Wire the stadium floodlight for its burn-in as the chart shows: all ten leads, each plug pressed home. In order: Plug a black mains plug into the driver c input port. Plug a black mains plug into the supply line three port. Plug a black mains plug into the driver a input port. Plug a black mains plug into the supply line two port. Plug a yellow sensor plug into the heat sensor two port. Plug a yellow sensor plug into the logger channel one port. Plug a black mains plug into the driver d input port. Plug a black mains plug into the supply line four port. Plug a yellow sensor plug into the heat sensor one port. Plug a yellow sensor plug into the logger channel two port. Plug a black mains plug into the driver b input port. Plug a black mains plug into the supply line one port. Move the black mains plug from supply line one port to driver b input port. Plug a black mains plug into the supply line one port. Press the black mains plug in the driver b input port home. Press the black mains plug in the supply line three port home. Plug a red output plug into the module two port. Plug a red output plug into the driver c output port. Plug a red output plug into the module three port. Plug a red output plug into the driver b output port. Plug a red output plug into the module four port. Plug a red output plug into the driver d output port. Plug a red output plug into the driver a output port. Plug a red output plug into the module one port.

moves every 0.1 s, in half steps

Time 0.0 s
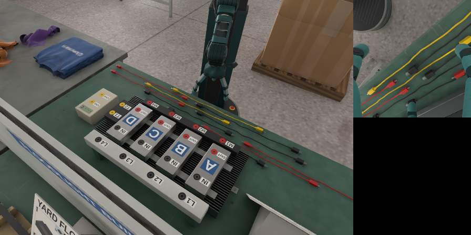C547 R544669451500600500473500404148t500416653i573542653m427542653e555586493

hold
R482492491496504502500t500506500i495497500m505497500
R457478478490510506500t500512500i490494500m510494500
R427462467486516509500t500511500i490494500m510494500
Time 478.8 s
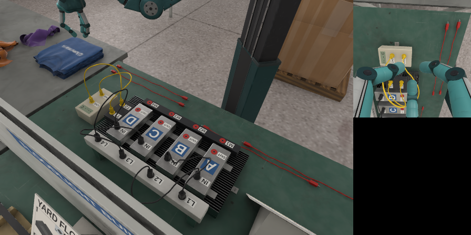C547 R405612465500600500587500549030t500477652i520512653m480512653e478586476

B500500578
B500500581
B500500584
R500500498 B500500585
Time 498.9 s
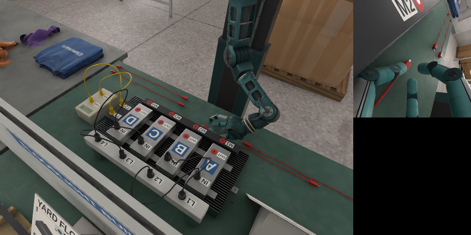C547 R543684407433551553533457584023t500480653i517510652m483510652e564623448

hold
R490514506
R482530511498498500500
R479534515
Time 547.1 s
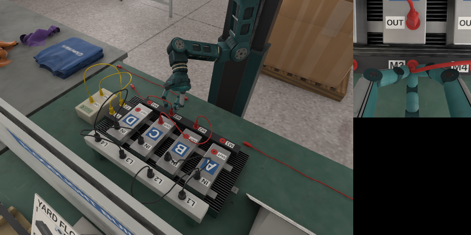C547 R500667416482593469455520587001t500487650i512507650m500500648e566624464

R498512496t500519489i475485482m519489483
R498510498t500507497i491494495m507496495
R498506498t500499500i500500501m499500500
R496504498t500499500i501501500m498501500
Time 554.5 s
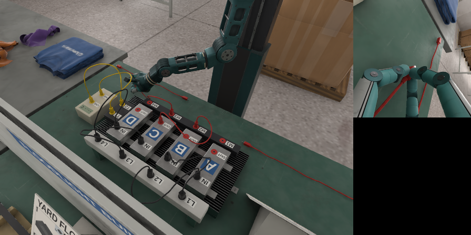C547 R451683476446557562547459578004t500486651i502501650m487507651e553624461

Rt500519488m524485482
Rm523485483
Ri484491488m523485483
Rm523485482
Rm523484482
Ri485492488m523484482
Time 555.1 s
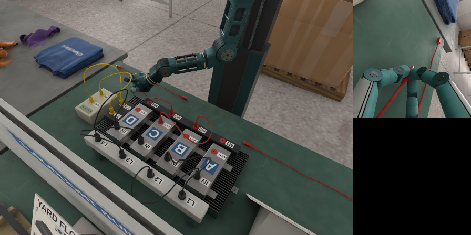C547 R451683476446557562547459578002t500487650i501501649m488507651e553624461

R504498502m523484482
R530490507t499518489m523484482
R557480514498502500500t499518489i485492489m523484482
R573460517490506498500t499518489i485492489m523484482
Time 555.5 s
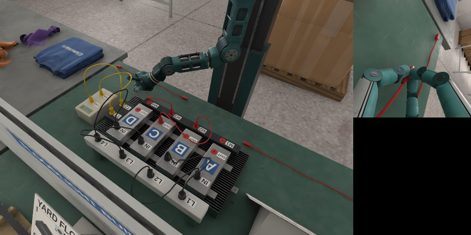C547 R456682477447558562547460578002t500487650i501501649m488507651e560624462

R570438513482510493500t499521487i482490486m526482478
R549420488470510487500t499524485i479489483m529480475
R528414455463506479500t499526483i476487479m532479471
R517418423463496473500t499526483m532479471
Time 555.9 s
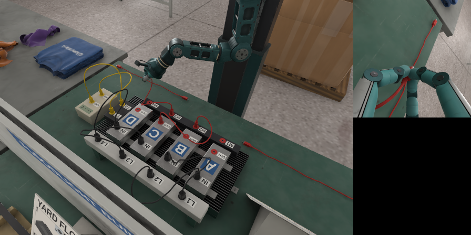C547 R468667475456573552549471583002t500487650i501501649m488507650e568624462

R514426400465486469500t499526483i477487480m532479471
R512432386469480469500t499526482i477488480m532479470
R511436384473476471500t499526482i477488480m532478470
R511438382477474473500t499526483i478488481m532478471
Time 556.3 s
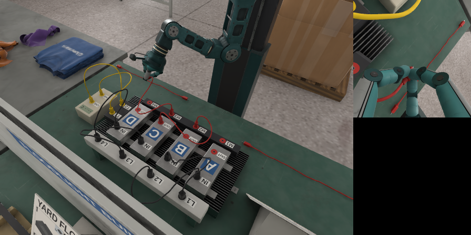C547 R472653452468590529532482593002t500488650i501500649m488507650e556624462

R507436384479472477500t499526483i478488481m532478470
R505434384477472479500t499526482i478488481m532478470
R506432386477472481500t499526483i478488482m532478470
R514432386477472483500t499526483i478489482m532478470
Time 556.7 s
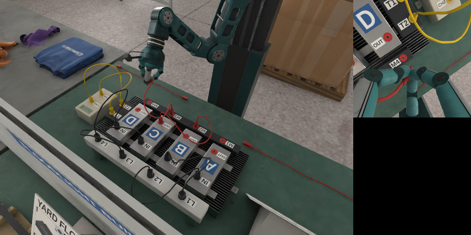C547 R474640428477597509511493599002t500488650i501500649m488507650e539622456

R520432389475470483500t499526482i478489482m532478469
R532438389473466481500t499526482i479489482m532478469
R544448392473462479500t499526482i479489482m532478469
R562466394475460475500t499526482i479489483m532477469
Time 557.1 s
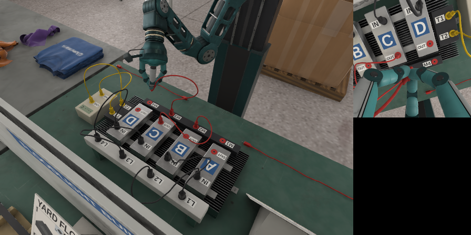C547 R481627405490599488487511599002t500488650i501500649m488507650e528618449

R574484401477458471500t499526482i479489483m532477469
R577508415483462467500t499526482i479490483m532477468
R575526431489468468500t499526482i480490483m532477468
R562538446493476470500t499526482i480490484m532477468
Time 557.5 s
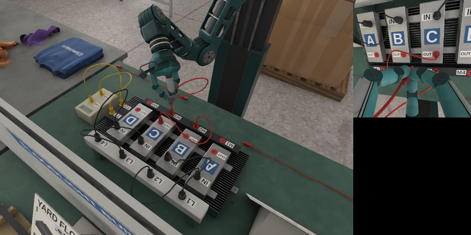C547 R497628388515596478466526590002t500488650i501500649m488507650e528617444

R550538462497482476500t499526482i480490484m533477468
R527524481499490486500t499526482i480490484m533477468
R510508494t499524484i483492488m531478471
Rt499519488i490496494m525481478
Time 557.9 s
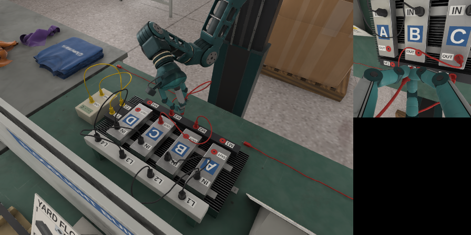C547 R504633383528594479461531587002t500488650i501500649m488507650e529617442

Rt499519488i491497494m525481478
Rt499519488i491496494m525480478
Rt499519488i490496494m525480478
Rt499519489i490496495m525480478
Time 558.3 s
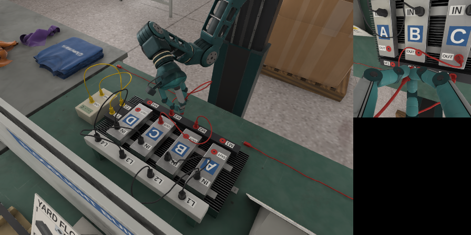C547 R504633383528594478462531587002t500487650i501501649m488507650e529617443

Rt499519489i491497495m525480478
Rt499519488i491497494m525480477
R500500500498500500500t498520488i491497494m525480477
R508502492488492500500t498520488i491497495m525480477
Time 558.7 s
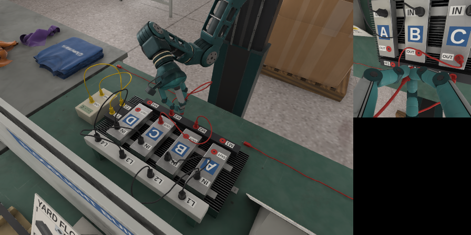C547 R504633383528593477461533586002t500487650i502501649m488507650e529617443

R515508487478484501500t498520488i491497495m525480477
R519542485488484494500t498520488i491497495m525480477
R518582489505492486500t498520488i491497496m525480477
R514598495523504483500t498520488i491497496m525480477
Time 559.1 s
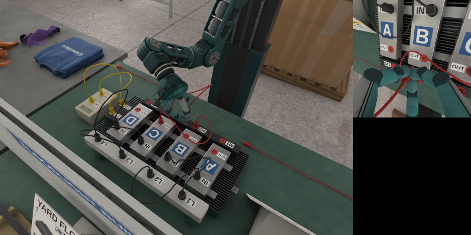C547 R508644380536590476457538582002t500487650i502501650m488507650e532618444

R506590498533514485500t498523485i488495492m528478473
R500570500528514491500t498525483i485493489m531477469
R500552502516508497500t498527481i481491486m533476465
R500528502506504500500t500525484i472484471m532482474
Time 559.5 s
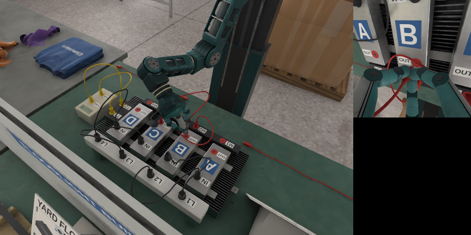C547 R509658380540591489465526590002t500488650i501501650m488507650e532618442

Rt500524485i474485474m530483476
Rt500518490i480488482m524486484
R502500500i482489484m523487484
hold
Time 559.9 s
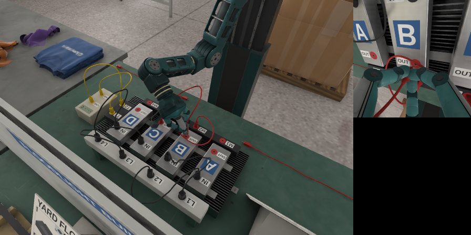C547 R509658380540591489466526590002t500487650i500500649m488507651e532618442

R500500500t500518490
R500500500502500502500
R500500500504500506500
R500502500506500510500
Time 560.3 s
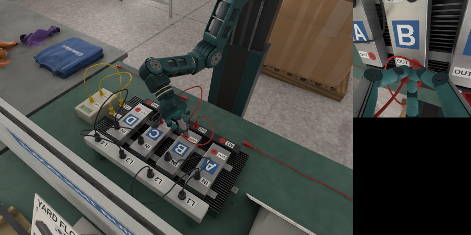C547 R509659380537592491465523591002t500487651i500500649m488507651e533618442

R502502500506500512500
R502504500504500510500
R500506500
R500508500
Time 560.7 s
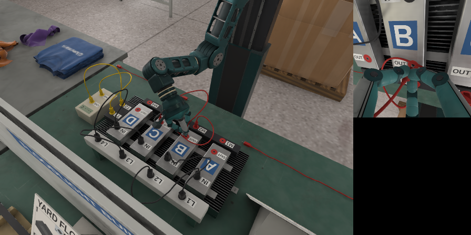C547 R509660381532595493464519591002t500487651i500500649m488507651e535619443

R500510502
R500512502
R500512500
R502510500
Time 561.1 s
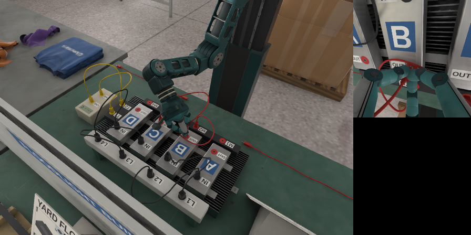C547 R509662381532594492464520591002t500487651i499499648m488507651e535619443

Rt500521488i480489482m527485481
R502506500t500523485i478487478m529483477
Rt500526483i475486474m532481473
Ri475486475
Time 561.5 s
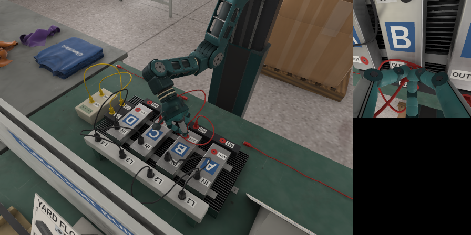C547 R509662381532595492464520591000t500489650i497498646m491505649e535619443

hold
Rt500522486i480488481m525485480
Rt500494503i509505507m494503504
Ri505503506
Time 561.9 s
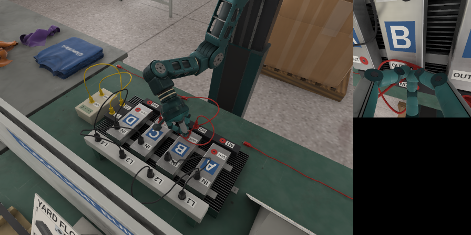C547 R509662381532594493464519591003t500486651i498499648m488507651e535619443

Rt500495502
Ri501500503
Rt500511495i490494493m514492493
Rt500501500i500500501m501499500
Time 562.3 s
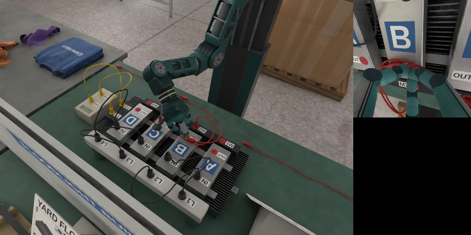C547 R509662381532595493464519591001t500487651i499500651m489506651e535619443

Rt500503501i500500501m503498501
R498502500498500498500t500502501m503498501
R498504500t500505500
Rt500506500m506496499
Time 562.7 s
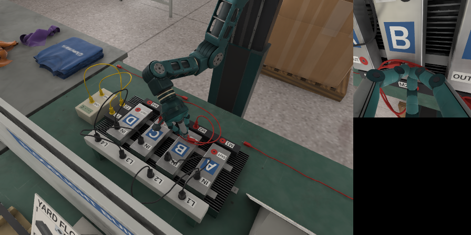C547 R509663381533594492464520591002t500487653i501501653m489506654e535619443

Rt500506500m507496499
Rt500503499i507504500m503499499
R500492500i507504499m502499498
R500484500t500504498i504502499m503498498
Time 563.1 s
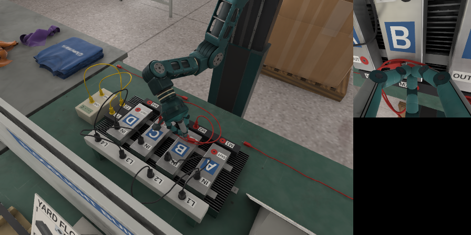C547 R509662381533594492464520591002t500490653i507504653m491505653e535619443

R502474498t500497499i506503500m498501499
R506466496t500491500i509505500m492504500
R508460494t500489500i510506500m490506500
R510460492
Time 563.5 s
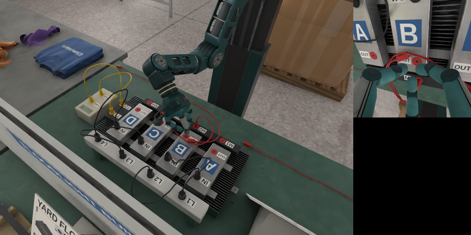C547 R510655380532594492464520591019t500481653i515509652m485509653e534619442

R508466494
R506476494
R504486498
hold
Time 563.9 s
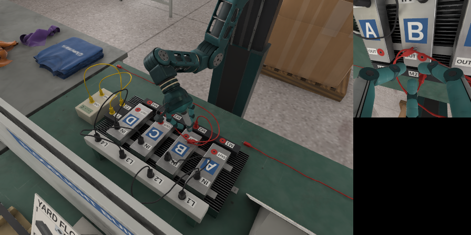C547 R511650379533594492464520591025t500479653i518510653m482511653e534618441

R500500500
hold
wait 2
R502496500503500518500t500506500i495497500m505497500
R506494498504498538500
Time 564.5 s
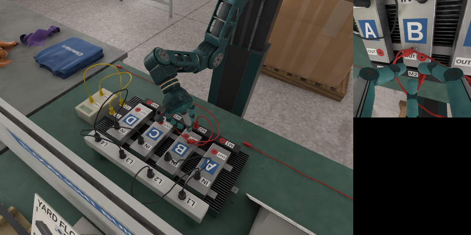C547 R511650379529596493463518591023t500480653i517510653m482510653e535619441

R512494498506498554500t500506500m505497500
R516496499509498564500t500505500i495497500m506497500
R518498499509498570500t500504498i494497497m506496497
R516504499509498572500t500514493i483490490m518490489
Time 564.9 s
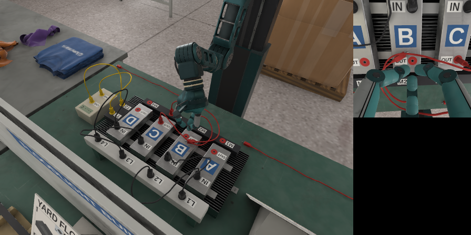C547 R513650379485599498459496591008t500488652i511506652m489506653e547622445

R516512501509498572500t500504498i496497497m505497497
R514516501509498570500t500509496i489494494m511493494
R512522500509498568500t500503499i496498498m504497498
R508526500507498564500t500500501i500500501m501500500
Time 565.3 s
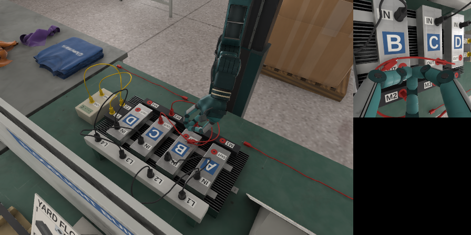C547 R514652379439579503466471589000t500492650i507504650m494504650e556624454

R502532500506498554500t500497502i503502503m497502502
R496536500504498538500
R488538502501498522500
R482534501t500496500i503502500m496502501
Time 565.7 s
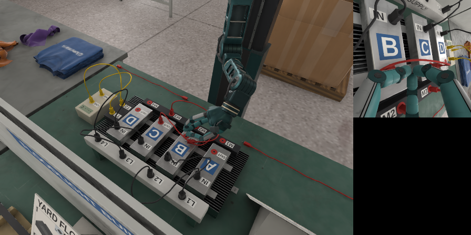C547 R513659379419558504475459588004t500489652i509505653m491505652e558624458

R484522495t500491500i507504500m492505501
R490506490t500491500i508504500
R497498486
R499496486
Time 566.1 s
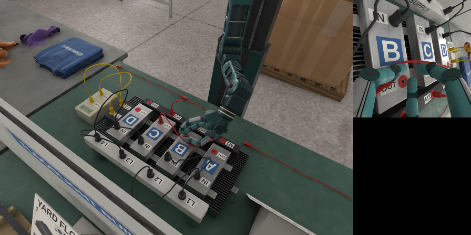C547 R511661377418557504475459588021t500481652i516509652m484509653e558624456

R499496486
R499498486
R503500486
R508504488
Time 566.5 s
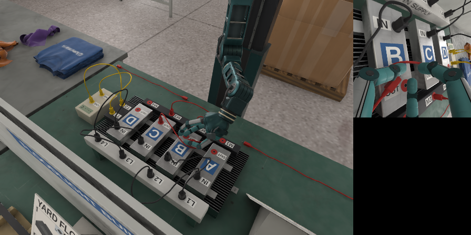C547 R511661374418558504475459588023t500480652i517510653m483510653e557624454

R514506493
R516508495
R516508499
R518508499
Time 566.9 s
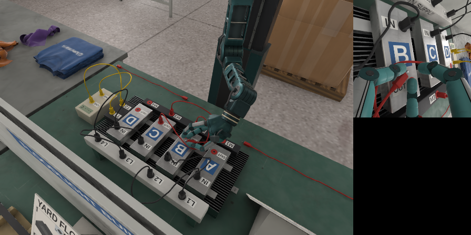C547 R514662373418557504475459588023t500480652i517510653m483510653e558624453

R520508501
R518506501
R512504500
hold
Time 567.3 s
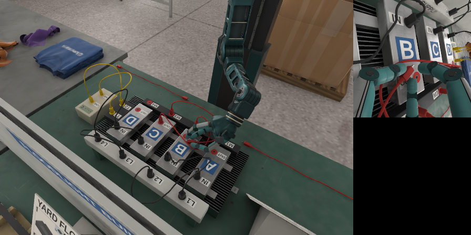C547 R517663373418558504475460588023t500480652i517510653m483510653e558624453

hold
Rt500499501
hold
R500506498502502500500
R502512496502504500500t500503500i497498500m503498500
R502512496502504500500t500505500i495497500m505497500
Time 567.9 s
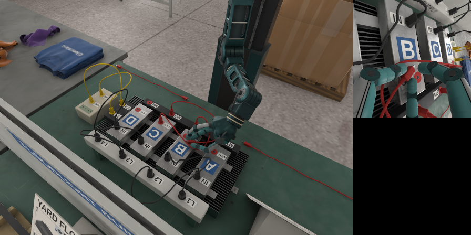C547 R518664373418557505477459588021t500482652i517510653m484509653e558624451

Rt500505500m505497500
Rt500499501i495497500m499500500
Rt500498500i495497500
Ri495497500
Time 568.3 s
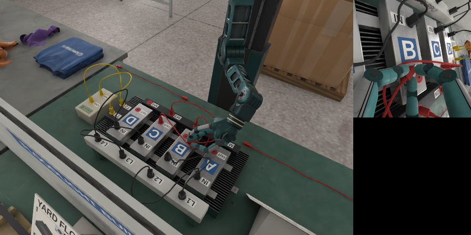C547 R518664372418557506477459588012t500485652i511506653m486508652e558624451

R500508502i495497499
Ri495497500
Ri495497500
Ri496497500
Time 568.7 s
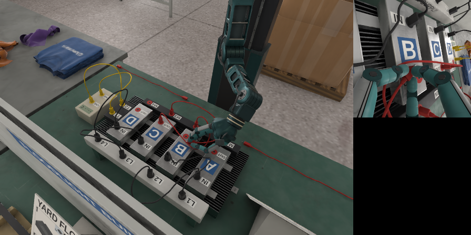C547 R518664372418557506477459588009t500485652i506503653m486508652e558624451

Rt500499501i498499499m501500500
Rt500503499i494496496m505497498
Rt500506498i490494493m509495496
Rt500508497i488493492m511494495
hold
R504500502
R508494502m511494494
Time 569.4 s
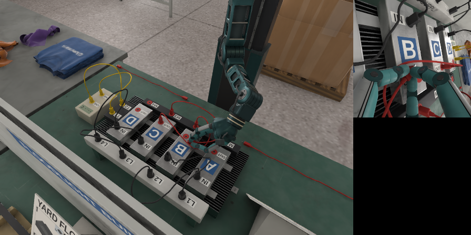C547 R518664373418557506477459588005t500486652i504502652m487507652e558624451

R514482501
R518472499t500507497i491495495m509495495
R520468497t500505498i496497498m507496497
R520472497
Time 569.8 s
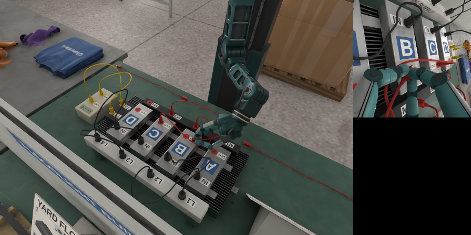C547 R522659372418557506477459588004t500485652i501500651m487507652e559624450

R512482498i495497497m508496496
Rt500506497
hold
R500500500
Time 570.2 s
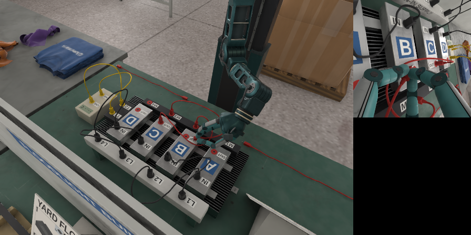C547 R523657372418557506477458588003t500485652i501500651m487507652e559624450

Rt500508496i493496495m510494494
Rt500515493i485491489m518489489
Rt500521488i478487481m526485481
hold
hold
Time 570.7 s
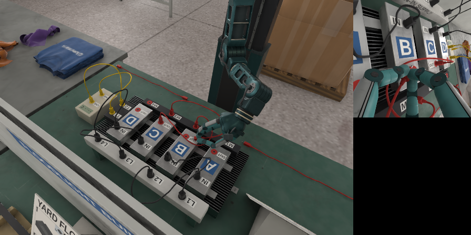C547 R523657372418557506477458588002t500486652i499500650m488507652e559624450

hold
R510496498500486502500
R520492495498470502500
R526490491498462502500
